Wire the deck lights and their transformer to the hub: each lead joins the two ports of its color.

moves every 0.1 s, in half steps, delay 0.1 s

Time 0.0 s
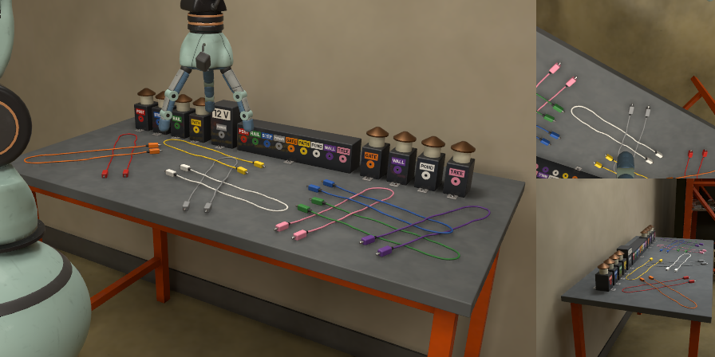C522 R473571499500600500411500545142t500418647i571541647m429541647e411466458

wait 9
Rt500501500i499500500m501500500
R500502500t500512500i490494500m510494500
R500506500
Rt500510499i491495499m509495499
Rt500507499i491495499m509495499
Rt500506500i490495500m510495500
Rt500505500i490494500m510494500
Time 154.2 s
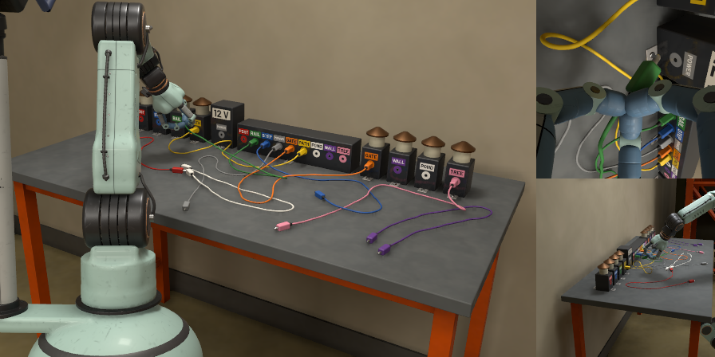C522 R439623657538581544586451517000t500494633i508503630m496507634e426542551

R445534565523524524500t500516487i485492486m520484478
R445534567523524522500t500514489i487494489m517485482
R451532568520522520500t500515487i485492487m519484479
R457532565516518518500t500517486i483491485m521483476
R472528557514514515500t500516487i484492486m520483478
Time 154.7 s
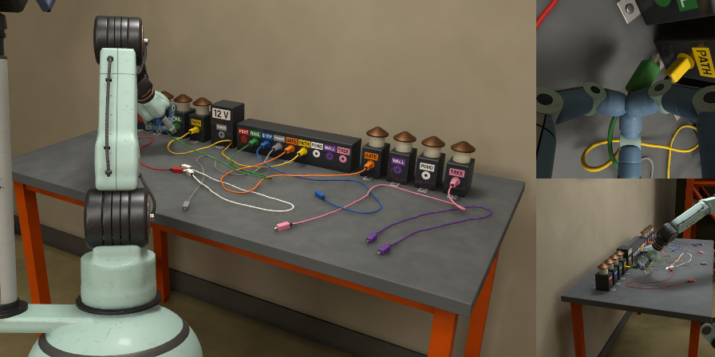C522 R425632675532579551594469488000t500494633i508503630m496507634e421552566

R487518548511510509500t500517486i483491485m521483476
R498510532t500514489i487494490m517485482
R500506514504500502500t500513490i488494490m517485483
hold
hold
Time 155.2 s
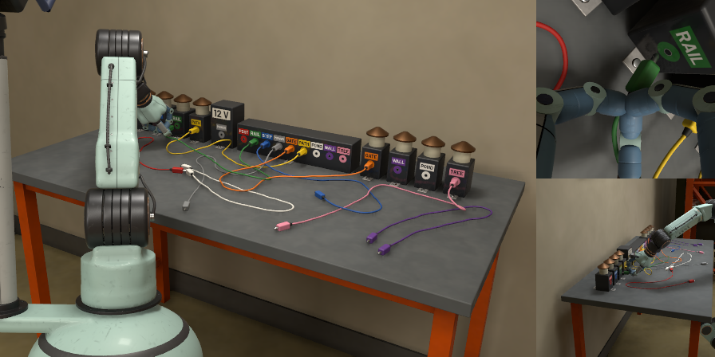C522 R422635684531578555595476481000t500494634i508503630m496507635e419556571

hold
R502498502498508500500
R500498504496516502500
R499500506496518502500
R500498504496516502500
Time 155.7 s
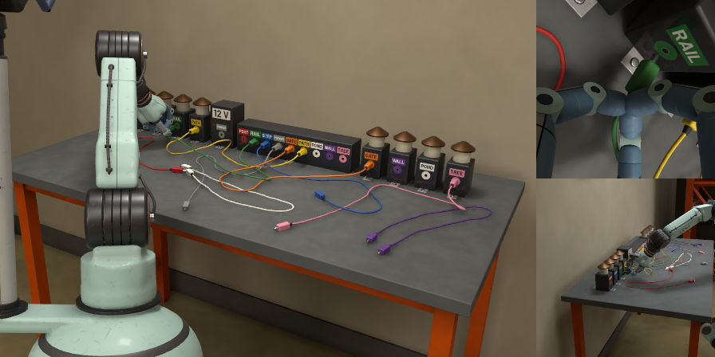C522 R422635685533579551594477474000t500494634i508503631m496507635e418559573

R502498504496518502500
R502498504496516500500
R503500508498510500500
R505500509
R505502509
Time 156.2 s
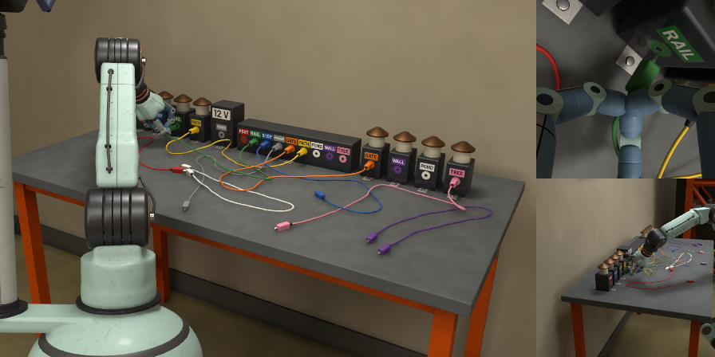C522 R423635686538581545590477463000t500494634i508503631m496507635e417563577

R505500509
R507498511t500514489i487493489m518485481
R510500513t500516487i485492487m520484479
R510500513t500517486i483491485m521483476
R510502515t500518485i482491484m522482475
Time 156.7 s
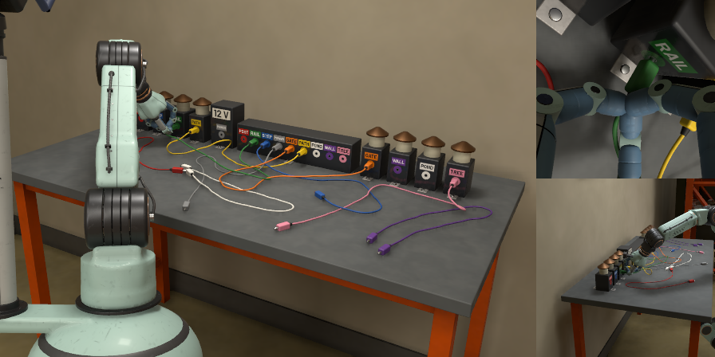C522 R424635688538581544590477463000t500494633i508503630m496507635e417564579

R508502515
R510500515
R512500515
hold
R507502507
R504502502
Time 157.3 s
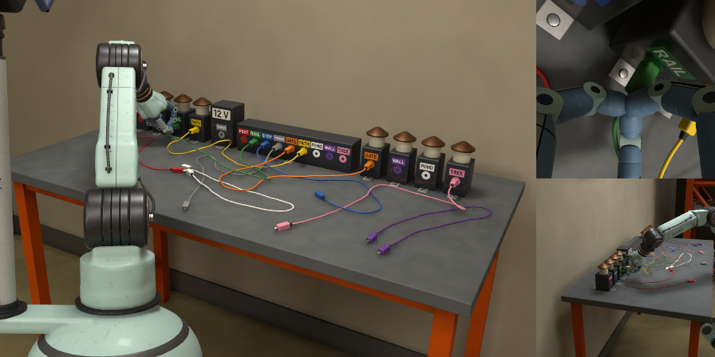C522 R424635689538581544590477463000t500494633i507503630m496507635e417565579

R502500500
R502500498
hold
hold
R500500500t500516487i484492486m521484477
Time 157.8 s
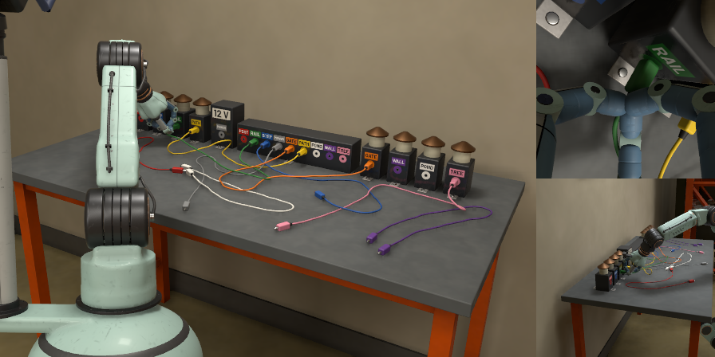C522 R424635688538581545590477463000t500494633i508503631m496507635e417564579

R500498500t500510491i489495491m514488484
Rt500499496i499500498m501496493
Rt500491499i506505501m492501497
Rt500490500i507506502m490502498
Rt500492501m489502501
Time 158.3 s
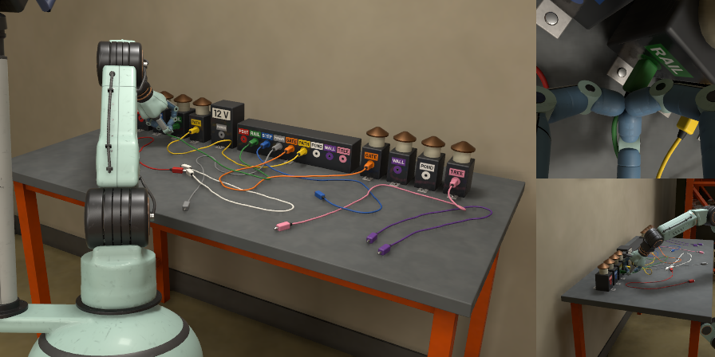C522 R424634688538581545590477463009t500486632i512506631m491508631e417564579

Ri503502502m490501501
Rt500499500m493501501
hold
Rm497500501
R501488488498500500500t500501500
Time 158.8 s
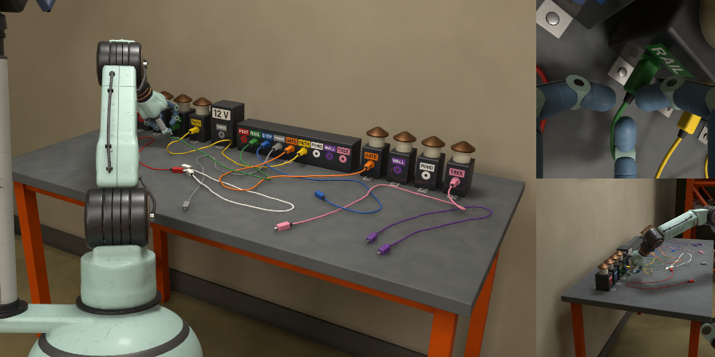C522 R424634688538581545590477463019t500483633i515508633m483509632e417564579

R505474471498498500500m499499501
R519466454492494499500
R535472440483490496500m502500500
R550480430477486495500m503500500
R562484423473484495500m503500500
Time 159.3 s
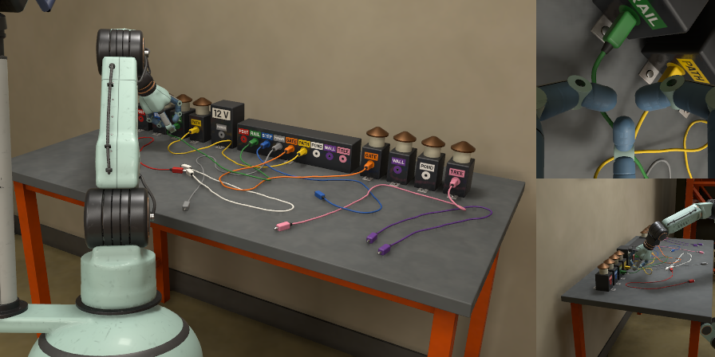C522 R431628675537584539592471473018t500484633i515508633m483509633e422554569

R566488424470482497500
R568492426468478500500
R569494430470476501500
R569494432472476503500
R567496434472476505500
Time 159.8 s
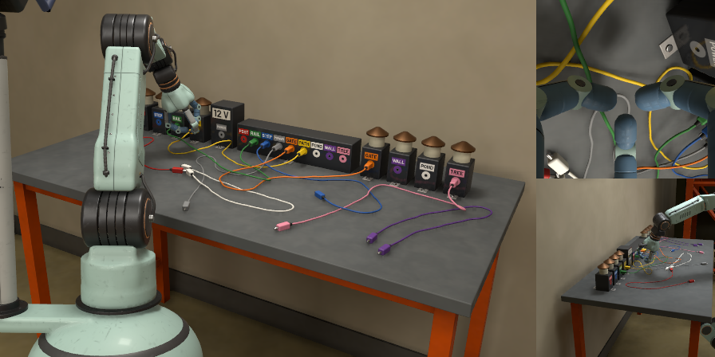C522 R449626655531592522595468501017t500484633i515508633m485509633e429546558

R567498436473474507500
R566500438475472509500
R566498440479472510500
R566500440481474512500
R566500440483474514500
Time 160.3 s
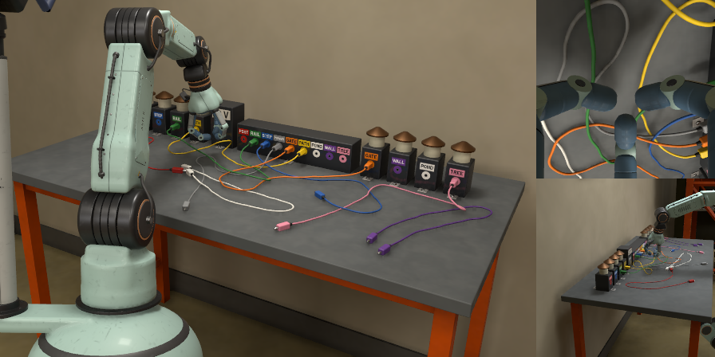C522 R467626638519598509593479531017t500484633i515508633m485509633e434543552

R566500440488472515500
R568500442492472515500
R568502442494474517500
R566502442498474516500
R568502438502474516500
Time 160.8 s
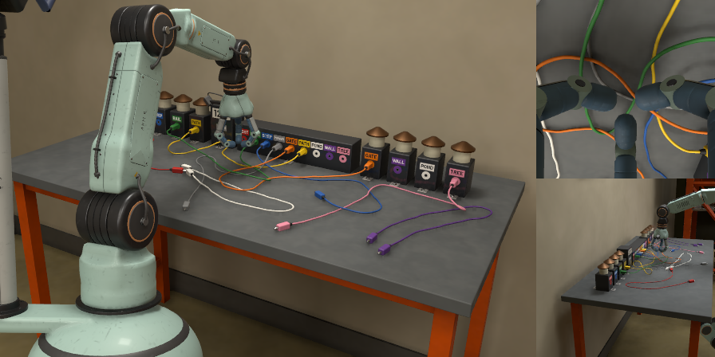C522 R484626622502600505584496554017t500484633i515508633m485509633e439541548

R568502438506474515500
R569504438508476515500
R570504440512478515500
R571506438515478512500
R573506433519480510500
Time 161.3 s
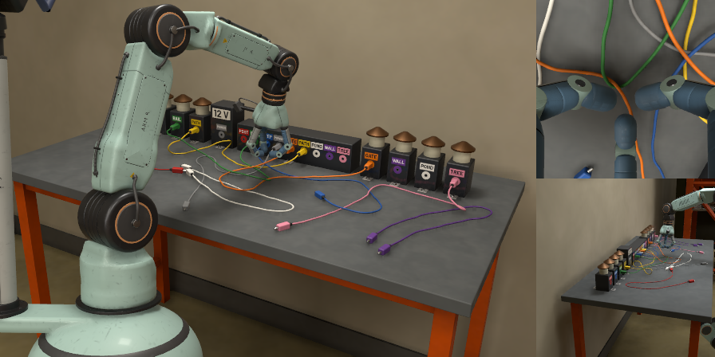C522 R503627606486598514570500571017t500484633i515508633m485509633e447542546

R573506433521482508500
R575506431523484504500
R579508429522486502500
R577510429522488500500
R573512433522492498500
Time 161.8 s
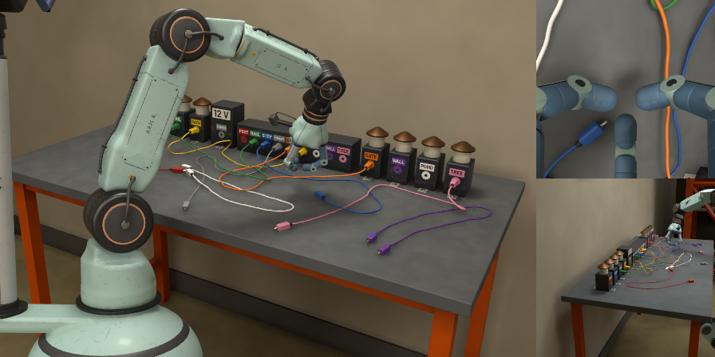C522 R523629588478592532560487579017t500484633i515508633m485509633e460544542

R564512441520496496500
R551516452514498496500
R538518464508500499500
R522514479
hold
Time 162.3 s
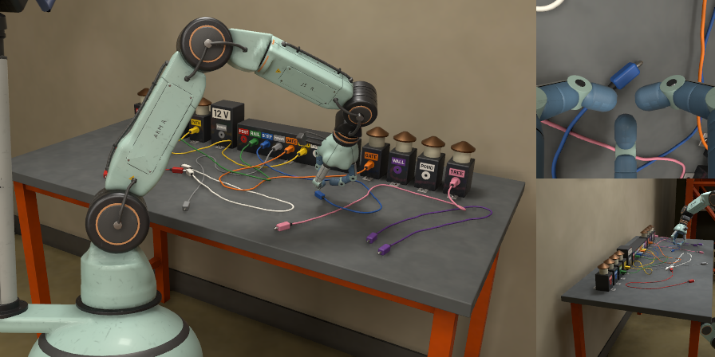C522 R536633577479588542558477578017t500484633i515508633m485509633e470547538

R500502500
hold
hold
R498508504
R495522511500498500500
R493532513500496500500
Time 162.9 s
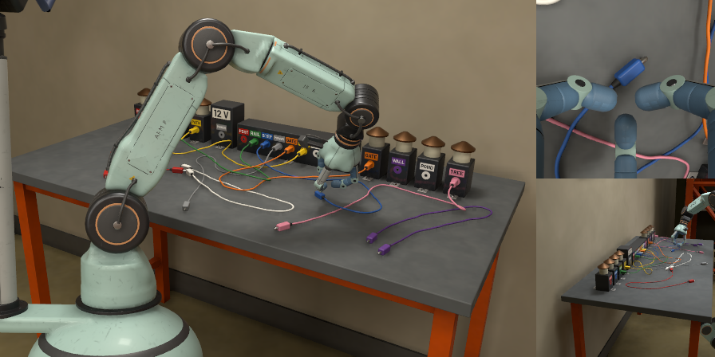C522 R536634577479588542558477578017t500484633i515508633m485509633e471547539

R495534511
R497532508500498498500
R498530504
R498524502500500500500
R498518500
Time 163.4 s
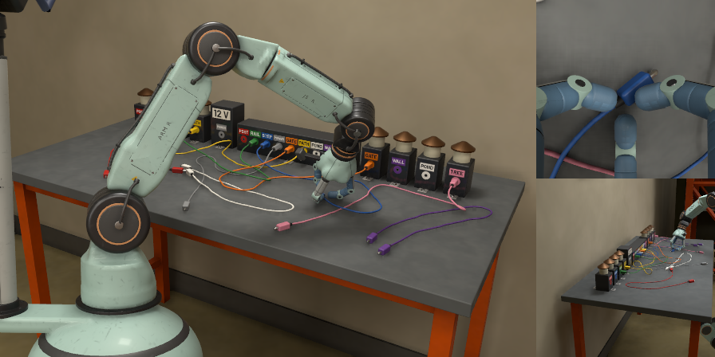C522 R535643579479588541556476579017t500484633i515508633m485509633e473549540

hold
R500510500t500505500i497498502m505497500
R500510500
Rt500505500i497498502m505497500
Rt500504500m505497499
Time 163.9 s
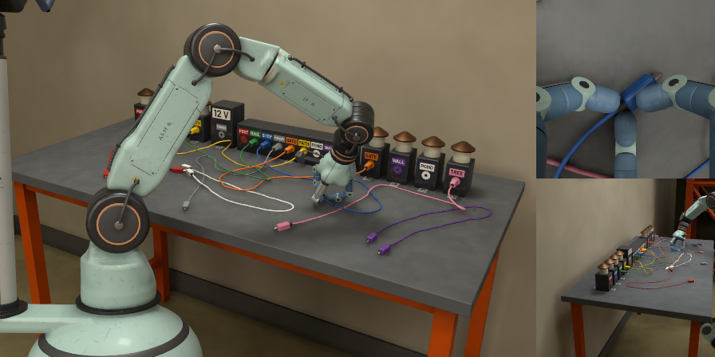C522 R535643579479588542556476579012t500488633i515509631m489506633e473549540

Rt500499499m501499499
Rt500499499
Rt500503498i498498499m504497497
Rt500506497i494497497m508496495
Rt500508496i491495496m510494493
hold
R500506502i493496498m509492492
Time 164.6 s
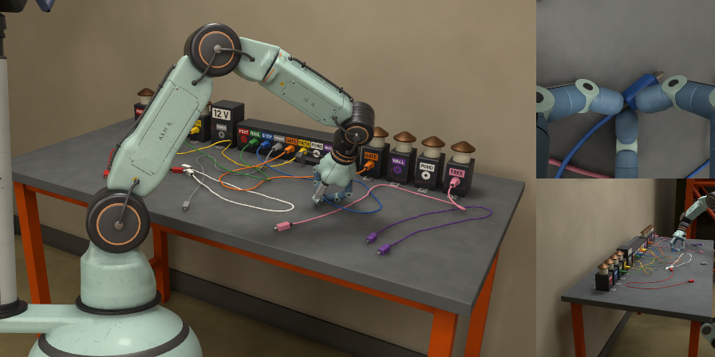C522 R535643579479588542556476579009t500489632i513508629m491507633e473549540

R500500502i496498500m510492492
R498492502i498499502
R498484502i498499500m508494494
R500476500t500505498i500500501m506495496
R502472500
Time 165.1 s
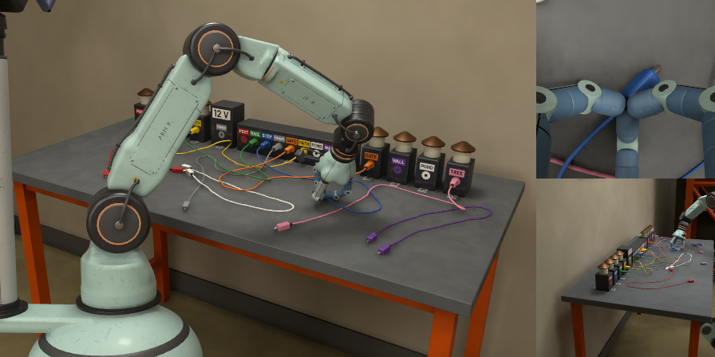C522 R535641580478588541556476579002t500491632i508505628m494506632e472549540

R500470500
R500468500t500503498i501501501m504495497
R500472500
R500484500
Ri500500501
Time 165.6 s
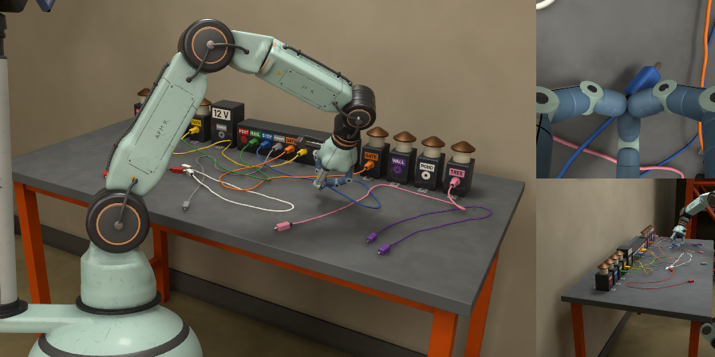C522 R535634579479588541556476579003t500492632i509506630m494506633e469547539

hold
hold
Rt500504498i499499500
R502492498500496496500i498499499m505494496
R503478494499488490500t500505497i498498498m506493494
